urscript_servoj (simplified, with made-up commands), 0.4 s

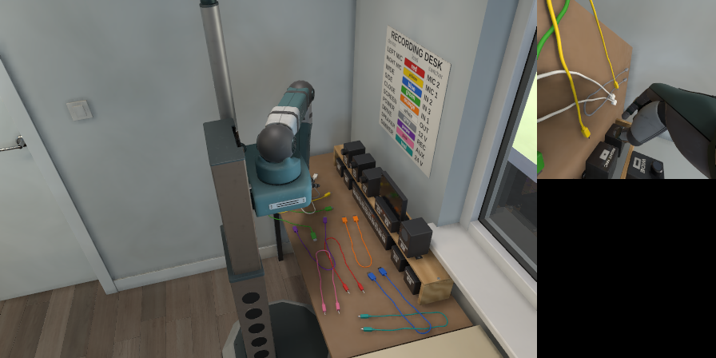R joints -62 85 116 -81 -65, 288 383 93, 75 25 -62, -32 95 0, 11, tips 15 29 124, 15 65 126, 6 43 74. Torso joints 826. Base. Camera -116 -997 1219, 11 79 -60, 97 -21 -9
servoj([-1.0885, 1.4758, 2.0159, -1.4087, -1.1277])
rq_move(226)
set_thumb([0.015, 0.029, 0.124])
set_index([0.015, 0.065, 0.126])
set_middle([0.006, 0.043, 0.074])
set_torso([0.826])
set_base([0.000, 0.000, 0.0000])

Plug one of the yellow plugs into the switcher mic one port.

servoj([-1.0896, 1.4758, 2.0170, -1.4103, -1.1280])
rq_move(225)
set_index([0.015, 0.066, 0.126])
set_base([0.032, 0.000, 0.0010])
